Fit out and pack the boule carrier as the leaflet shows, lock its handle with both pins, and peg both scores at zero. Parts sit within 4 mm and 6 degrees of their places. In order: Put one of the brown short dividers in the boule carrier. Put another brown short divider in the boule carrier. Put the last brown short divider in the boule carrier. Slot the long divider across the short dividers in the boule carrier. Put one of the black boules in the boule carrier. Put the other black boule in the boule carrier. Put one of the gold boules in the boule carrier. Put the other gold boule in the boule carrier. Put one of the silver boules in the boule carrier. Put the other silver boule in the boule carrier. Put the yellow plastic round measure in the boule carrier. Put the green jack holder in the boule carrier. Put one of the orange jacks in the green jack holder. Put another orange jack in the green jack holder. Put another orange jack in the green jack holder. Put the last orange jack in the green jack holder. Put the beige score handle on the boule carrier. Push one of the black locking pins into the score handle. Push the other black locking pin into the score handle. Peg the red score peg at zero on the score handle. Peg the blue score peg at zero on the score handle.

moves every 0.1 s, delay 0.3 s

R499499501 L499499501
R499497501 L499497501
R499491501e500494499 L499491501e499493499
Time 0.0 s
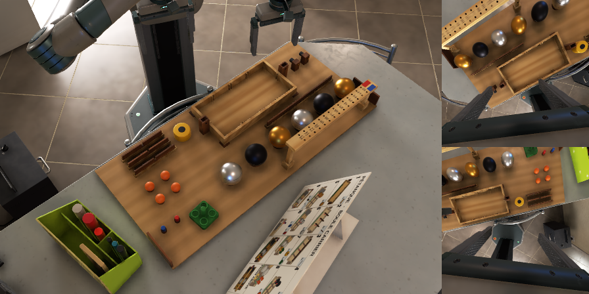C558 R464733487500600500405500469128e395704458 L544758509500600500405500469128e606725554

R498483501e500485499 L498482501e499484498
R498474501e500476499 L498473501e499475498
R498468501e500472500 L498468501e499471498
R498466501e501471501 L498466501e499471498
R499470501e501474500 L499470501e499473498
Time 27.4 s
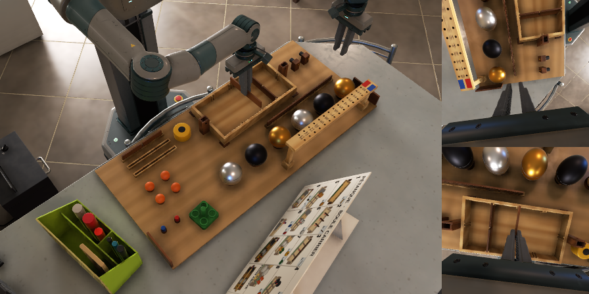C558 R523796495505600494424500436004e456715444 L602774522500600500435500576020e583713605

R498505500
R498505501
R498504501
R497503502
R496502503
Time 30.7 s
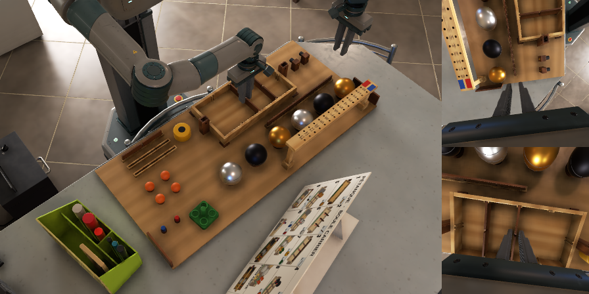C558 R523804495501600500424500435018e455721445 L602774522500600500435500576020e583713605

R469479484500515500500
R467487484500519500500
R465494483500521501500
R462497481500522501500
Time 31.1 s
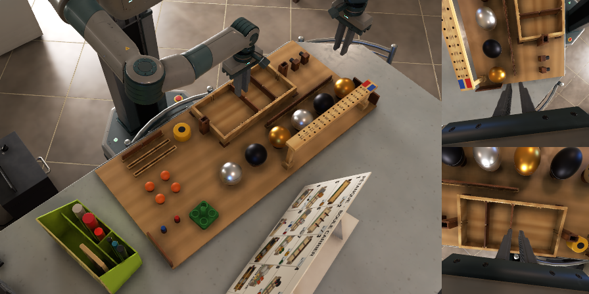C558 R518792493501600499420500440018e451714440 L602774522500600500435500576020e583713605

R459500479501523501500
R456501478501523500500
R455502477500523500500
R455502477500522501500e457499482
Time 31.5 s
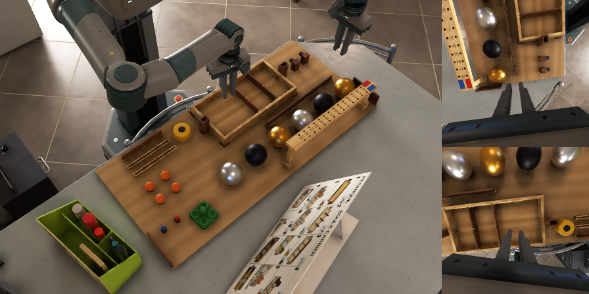C558 R504789485501600499407500464018e437713431 L602774522500600500435500576020e583713605

R455503478500522501500
R456502478500522501500
R456503478500523500500
R456502477500523500500
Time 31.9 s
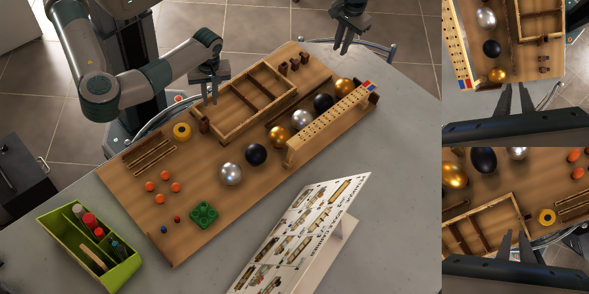C558 R491790478501600499401501488018e425713425 L602774522500600500435500576020e583713605

R455503478500523500500
R455502478500522501500
R455502478500522501500
R456502477500522501500e447500497
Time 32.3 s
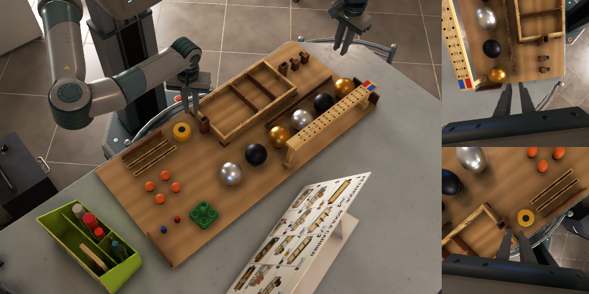C558 R476791470501600500401501516018e408714420 L602774522500600500435500576020e583713605

R456502478500522500500e447498500
R456503478500523500500
R458503479500523500500
R459504480501522500500
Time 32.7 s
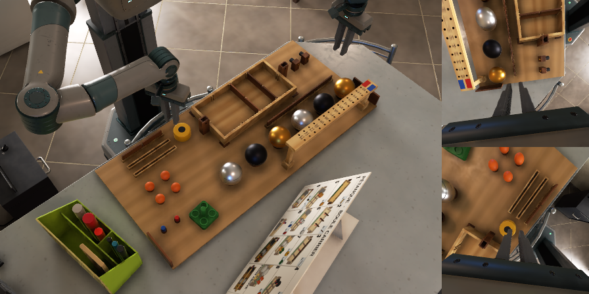C558 R461792462500600500409500542018e389715418 L602774522500600500435500576020e583713605

R464507482500520500500
R468511484500517501500
R478514489500511501500
R487516493
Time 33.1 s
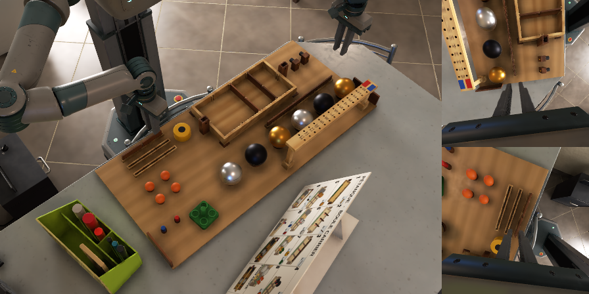C558 R446793454500600500424500565018e369714419 L602774522500600500435500576020e583713605

R494513498
R497508500
R499503500
R499501501
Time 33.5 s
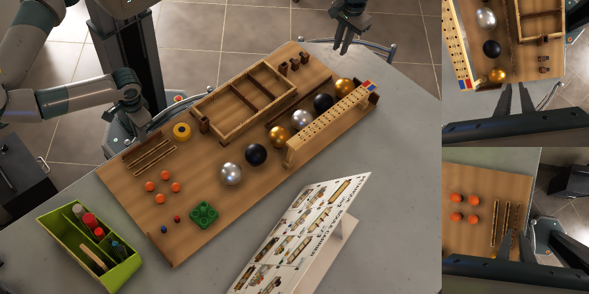C558 R437799449500600501435499576018e358717422 L602774522500600500435500576020e583713605

hold
R499500501
hold
hold
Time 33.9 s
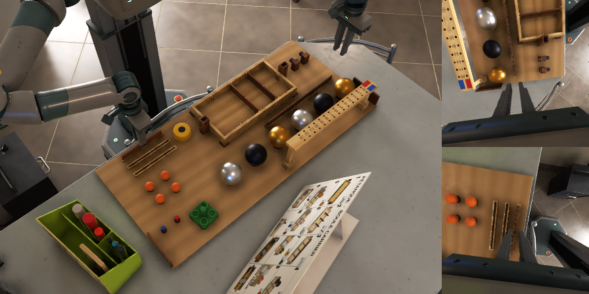C558 R437801449500600500435499576018e358718422 L602774522500600500435500576020e583713605

hold
hold
R500499501
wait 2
R501507501
R501515501e505505499
R500520501
R500520501
R499514501
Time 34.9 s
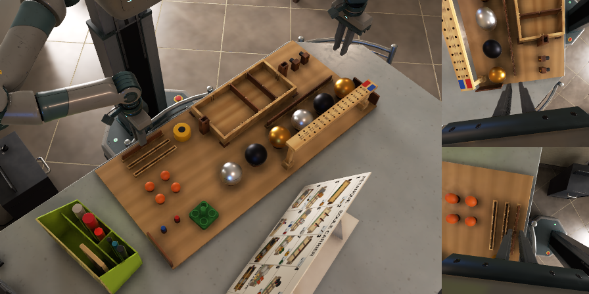C558 R437801449500600500435500576018e358718422 L602774522500600500435500576020e583713605

hold
hold
R499499501499500499482
hold
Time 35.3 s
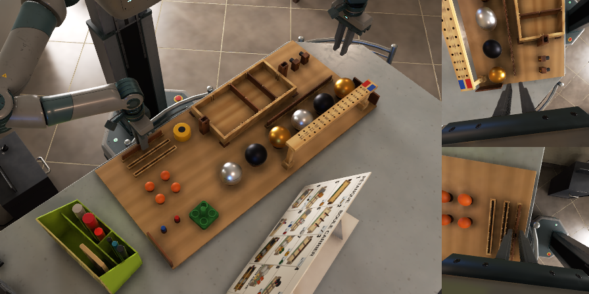C558 R437808449499600500435499576018e360721422 L602774522500600500435500576020e583712605

hold
R500500500500500500500
hold
hold
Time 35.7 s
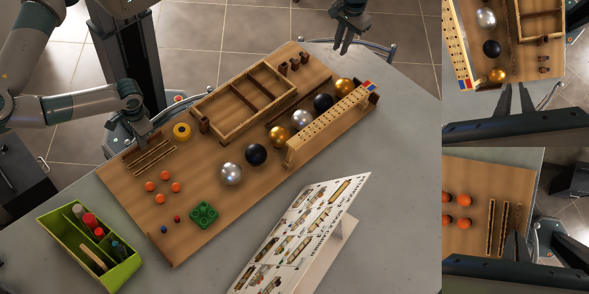C558 R437808449500600500435500576004e359721422 L602774522500600500435500576020e583712605

R500493501
R501484501
R506470504
R513460507500499500500
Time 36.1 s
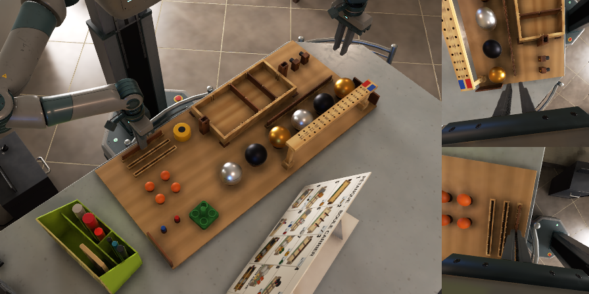C558 R437808449500600500435500576004e359721422 L602774522500600500435500576020e583712605

R519462510500493500500
R522471511499487500500e529484492
R523482512499482501500e535490493
R524487512499479501500e534492493
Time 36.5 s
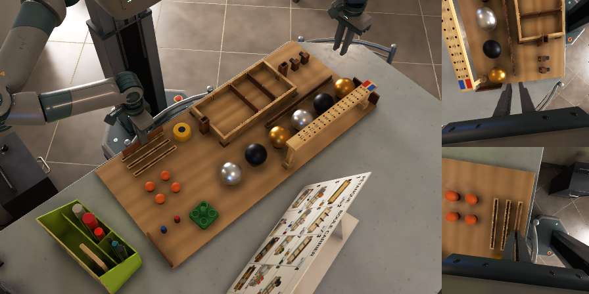C558 R439800450500600500435500576004e361718421 L602774522500600500435500576020e583712605

R526490513499478500500e536494495
R527493514499478500500
R530494515499478500500
R532495517499478500500
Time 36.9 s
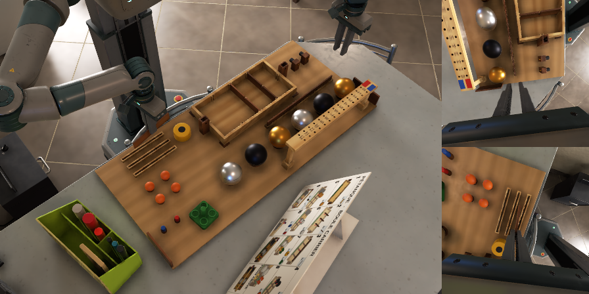C558 R449792455500600499420501560004e375713419 L602774522500600500435500576020e583713605

R534495517499477499500
R534496517499477499500
R534496517499477499500
R534496517499478500500
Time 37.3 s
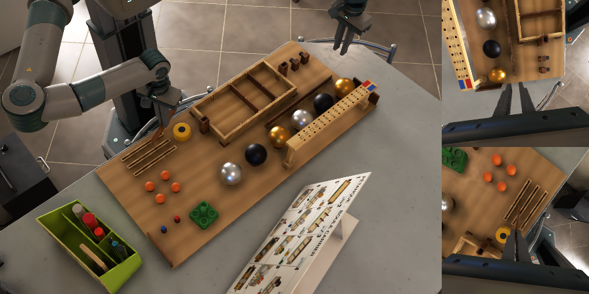C558 R460790460500600497407501536004e390712418 L602774522500600500435500576020e583712605

R534496517499478500500
R534496517498478500500
R534496517498477499500e539494508
R534495516499477499500
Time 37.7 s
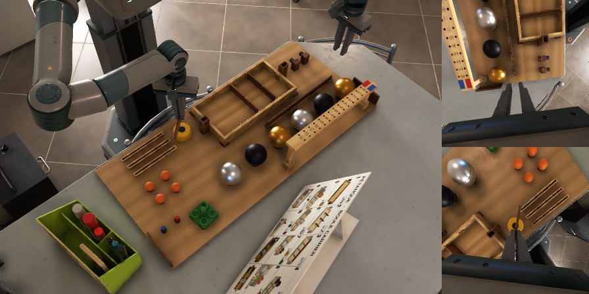C558 R471789465501600496401501512004e401712419 L602774522500600500435500576020e583712605

R533496516499477499500
R533496517499478500500
R532497516499478499500
R531497515499478499500
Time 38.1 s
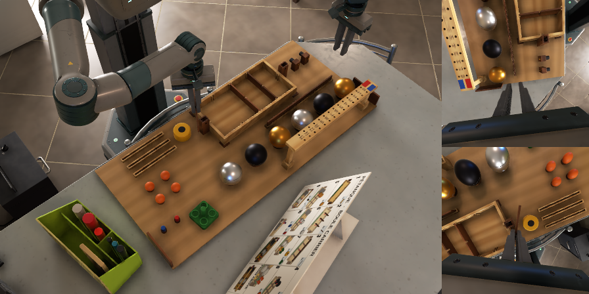C558 R485787472502600495402501481004e419709423 L602774522500600500435500576020e583712605

R528499514499477499500
R526502513498478500500
R525509513499482500500
R524515512499486500500
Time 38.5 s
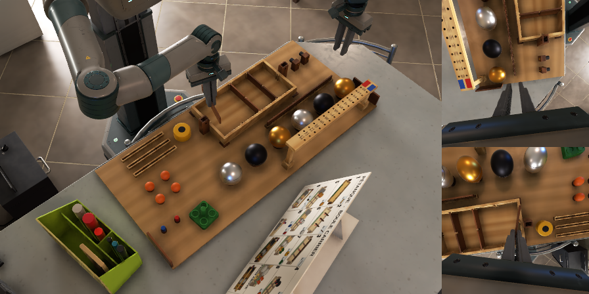C558 R495787477503600495409501458004e428709426 L602774522500600500435500576020e583712605

R517519509
R509519505500496499500
R502514502
R499508500
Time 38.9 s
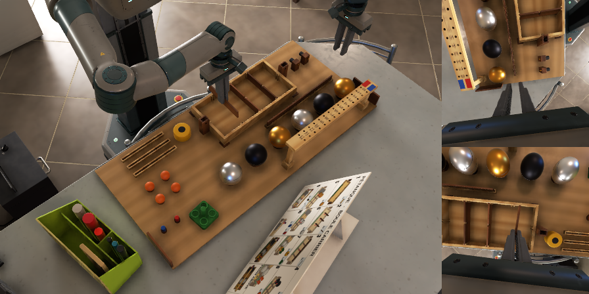C558 R506790482504600494423500437004e439712432 L602774522500600500435500576020e583712605

R498504500
hold
hold
R499500500
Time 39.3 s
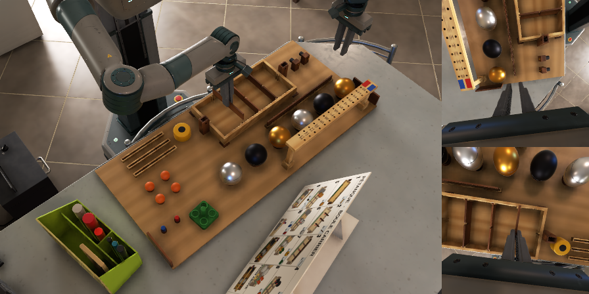C558 R508795482505600495424500435004e439714432 L602774522500600500435500576020e583712605

hold
hold
hold
hold
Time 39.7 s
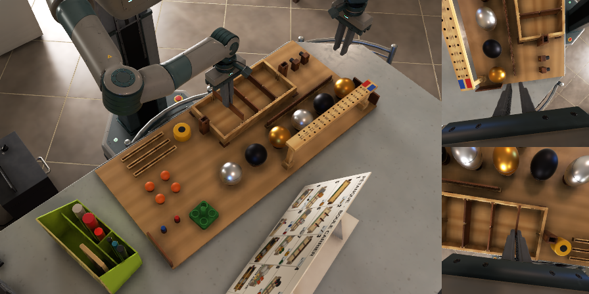C558 R508796482505600495424500435004e439715433 L602774522500600500435500576020e583712605

hold
R498500501
R498502501
R498503501
R498504500
R498504500499500500500
R497505500
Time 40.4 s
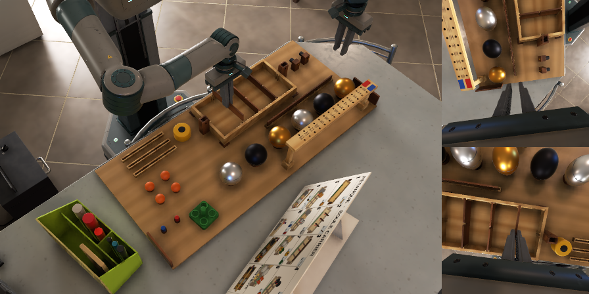C558 R507796482505600495424500435004e439715433 L602774522500600500435500576020e583712605

R497504501
R496503503
R497501503501500500500
R497501502502500501500
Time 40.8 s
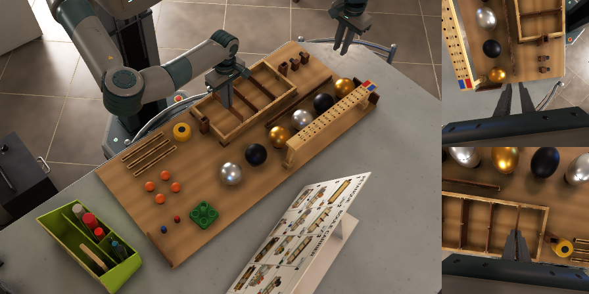C558 R507798482505600494424500435004e439716433 L602774522500600500435500576020e583712605

R498502501503500502500
R498503501503500503500
R498503501504500503500
R498503501503500503500
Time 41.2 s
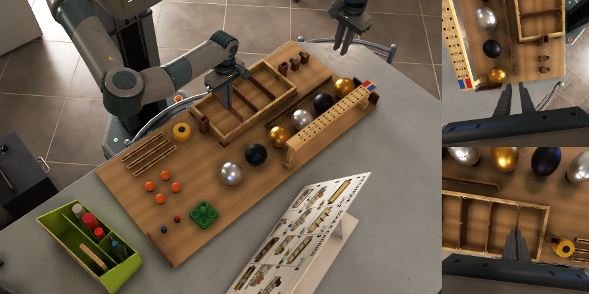C558 R507799483504600495424500435004e439717433 L602774522500600500435500576020e583712605

R498503500503500502500
R499504500
R499505500
R499505500
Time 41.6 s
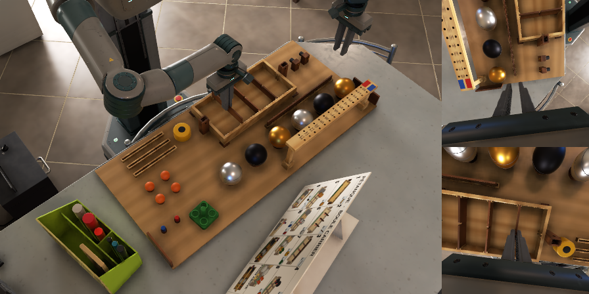C558 R507800483500600499424500435004e439718433 L602774522500600500435500576020e583712605

R499505500
R499505500
R499505500
R498505500
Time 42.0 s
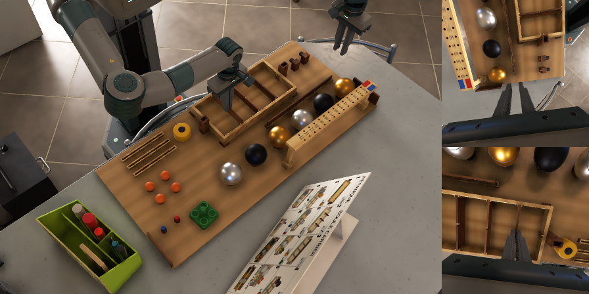C558 R507803483500600500424500435004e439720433 L602774522500600500435500576020e583712605

R498505500
R498505500
R499505500
R499504500
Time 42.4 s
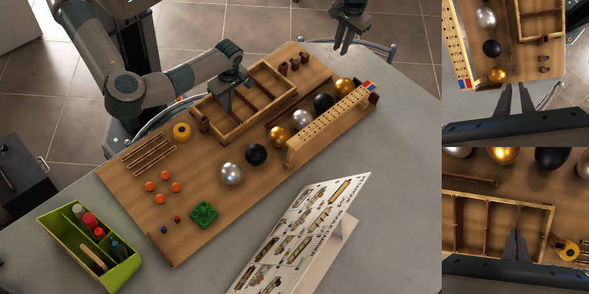C558 R507804483500600500424500435004e439721433 L602774522500600500435500576020e583712605

R499503500
hold
hold
R498500501500500500515 L494501496
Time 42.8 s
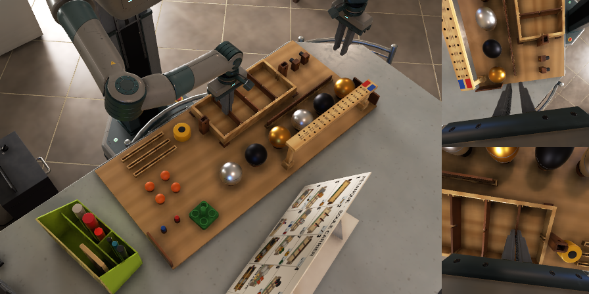C558 R507806483500600500424500435004e439722434 L602774522500600500435500576020e583712605

R498499501500500500514 L488504491
L478515483
R499497500 L470526476
R499492500 L464536471
R499487499 L461540468
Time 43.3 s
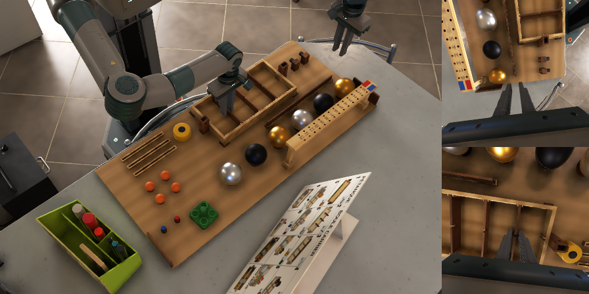C558 R507807483500600500424500435018e439722434 L600775521500600500435500576020e583713604

R500480494500502500500 L462541469e495519468
R502476487500504500500 L465539472499501500500e494519471
R505473476500510500500 L474532480
R508473466500515500500 L483524488
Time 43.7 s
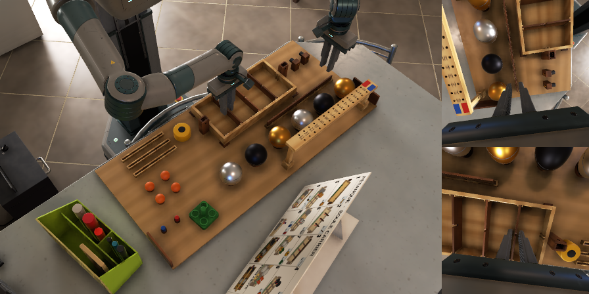C558 R507804483500600500424500435018e439720433 L588788510500600500435500576020e582721593

R511473458500519500500 L491515494
R512472454500521500540 L496507498
R512472452500521500540 L498503500
R512472452500521500540
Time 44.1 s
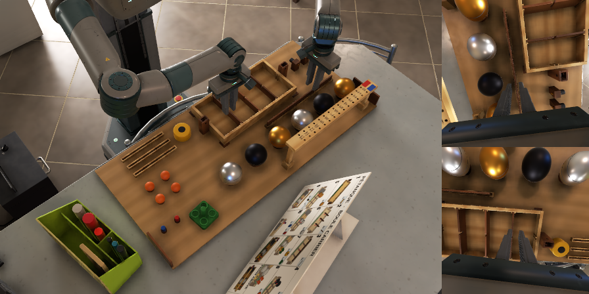C558 R509796475500600500418500443018e437716431 L580798503500600500436500577020e581725588

R513472451499521500531 L499500500
R513471451499521499500
R513471451499521499500e503483501 Le499502496
R511472453500521499500
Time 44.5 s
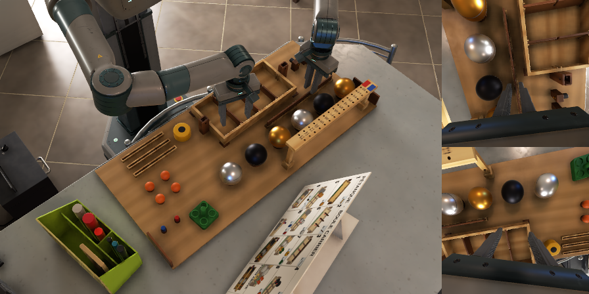C558 R514785457499600501405499469088e434709429 L579801502500600500436500577020e581726588

R510476458500520500500
R508481465499518500500
R506491475499512500500
R504499483
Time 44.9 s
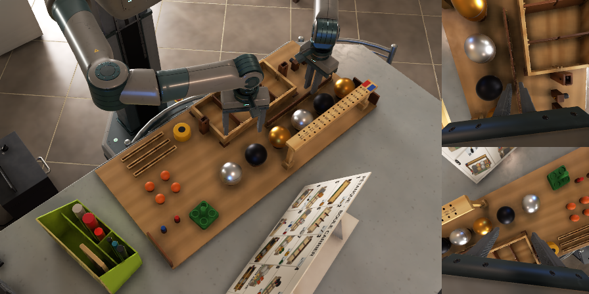C558 R519777442500600500400500491089e434704429 L579801502500600500436500577020e581726588

R501503491
R500503496
R499502499
R498501500
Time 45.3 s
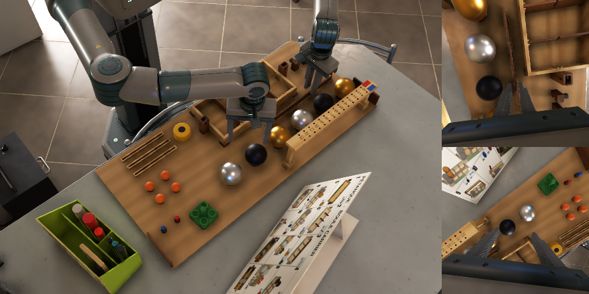C558 R522773431499600501400499508089e436702431 L579801502500600500436500577020e581726588

hold
R498500500
hold
hold
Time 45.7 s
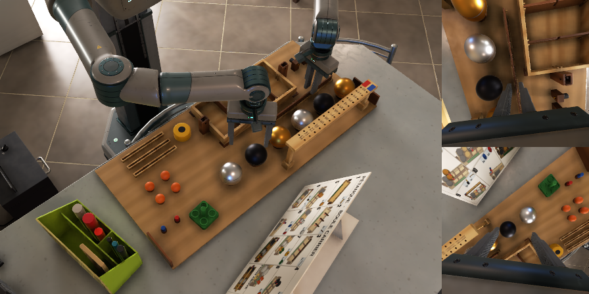C558 R522774430500600500400500508089e437703431 L579801502500600500436500577020e581726588

hold
hold
R498499501
L498499500
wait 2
L497506500
L497513499
L497518500
L498518500
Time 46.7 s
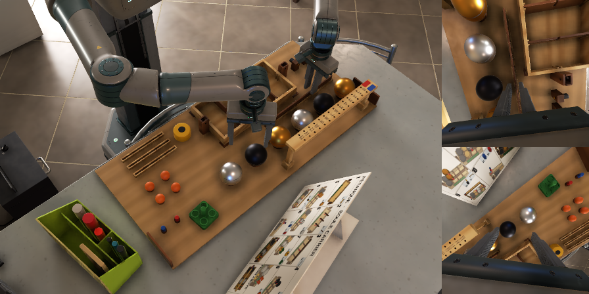C558 R522774430500600500400500508089e436703431 L579801502500600500436500577020e581726588

L498513500
L498506500500499500500
hold
L498499501500500500480
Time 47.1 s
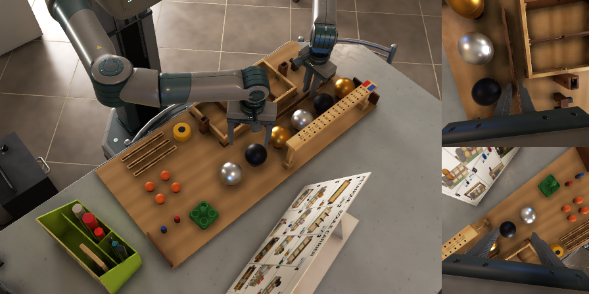C558 R522774430500600500400500508089e436703431 L579807502500600500436500577020e580730587

hold
hold
L499498500
hold
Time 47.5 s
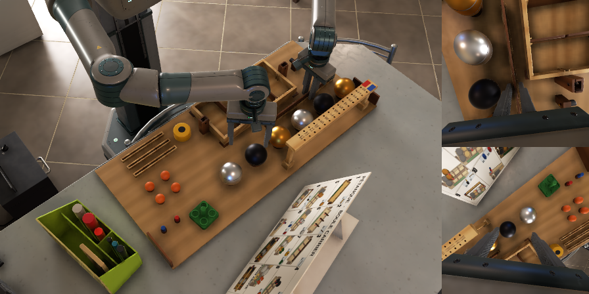C558 R522774430500600500400500508089e436703431 L579808502500600500435500576005e580730587

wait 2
L498492500
L496483500
L485472500
L471465500
L455465501501500499500e501486490
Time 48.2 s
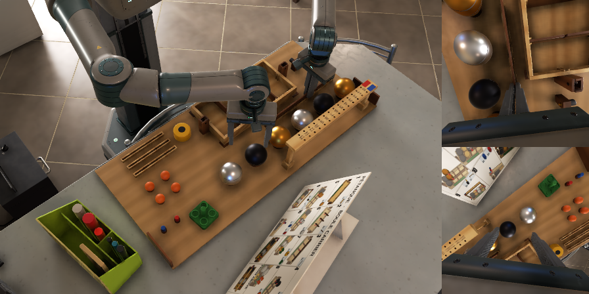C558 R522774430500600500400500508089e436703431 L579808502500600500436500576004e580730587

L445468501e500487485
L439471501502500499500
R498499500 L437473501
L435475501502500499500
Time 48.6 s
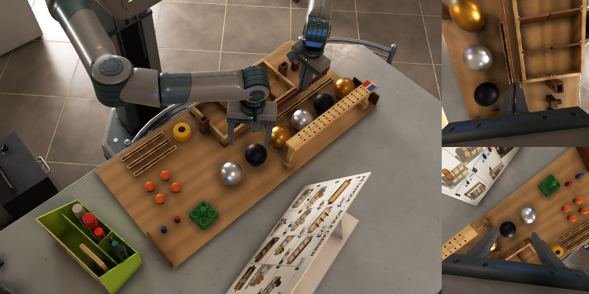C558 R522774430500600500400500508089e436703431 L568796502501600500435501576004e581724586

L436481501
L440497501
L449514501501500500500
L465523501
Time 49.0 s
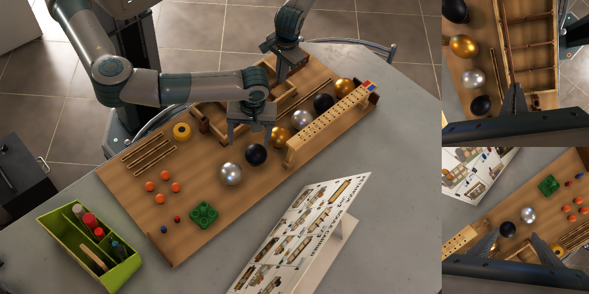C558 R522774430500600500400500508089e436703431 L549788502502600501435501576004e580722580

L482522501
L494515501
L498509501
L499504501
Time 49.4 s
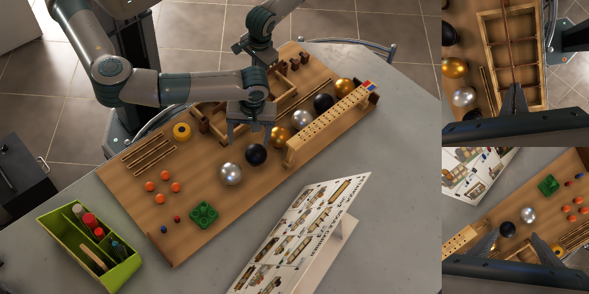C558 R522774430500600500400500508089e436703431 L531791502503600502435501576004e576727570

hold
hold
L499500500
hold
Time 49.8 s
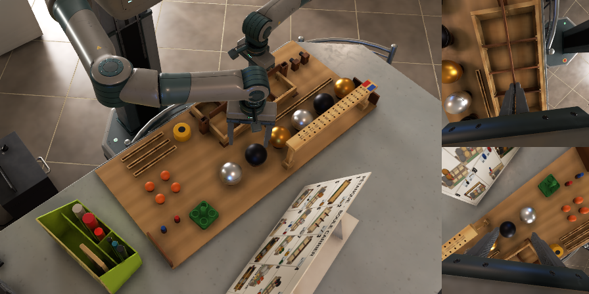C558 R522774430500600500400500508089e436703431 L530795502503600502435500576004e576729571

hold
hold
hold
L498500501
L498502501
